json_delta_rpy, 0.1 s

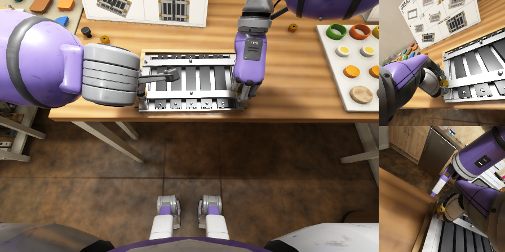R 384 -140 50, 0 0 -100, -100 8 0, 18, tips 15 30 124, 23 62 125, 6 65 125, -10 41 61. L 379 126 49, 0 0 -100, -94 -35 0, 19, tips 15 -29 124, 23 -63 125, 6 -63 125, -10 -40 61. Base. Head 0 69. Camera 132 0 434, 36 0 -93, 0 -100 0

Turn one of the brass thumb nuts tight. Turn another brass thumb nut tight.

{"right": {"position": {"x": -0.5, "y": -0.2, "z": 0.0}, "rotation": {"roll": -0.1, "pitch": 0.0, "yaw": -11.2}, "grip": 0.04}, "left": {"position": {"x": 0.4, "y": -0.9, "z": -0.2}, "rotation": {"roll": 0.1, "pitch": 0.1, "yaw": -11.2}, "grip": 0.05, "ring": {"ring_x": 0.0, "ring_y": -1.0, "ring_z": -1.0}}}
